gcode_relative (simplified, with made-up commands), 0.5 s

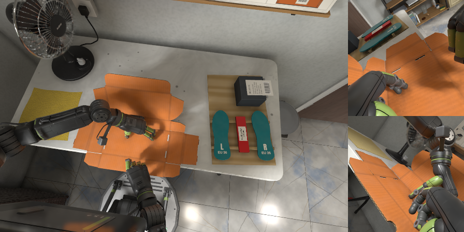R 213 -24 11, 37 26 -89, 75 49 45, 29, tips 16 16 107, 16 78 107, 6 43 74, -10 40 66, -22 39 59. L 352 -22 16, -13 -5 -99, -10 99 -4, 94, tips 16 9 124, 24 -100 125, 7 -99 125, -10 -40 66, -22 -39 60. Base. Camera 173 -187 809, 35 4 -94, 14 -99 1

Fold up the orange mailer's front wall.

T1 G91 G1 X20.1 Y3.2 Z-20.2 A0.1 B-0.8 C-0.6 S29.2
T2 G91 G1 X0.1 Y-0.3 Z-0.5 A0.0 B0.0 C0.0 S79.3
T2 M100 (thumb) -0.8 -3.2 0.7
T2 M100 (middle) -0.9 -2.1 0.0
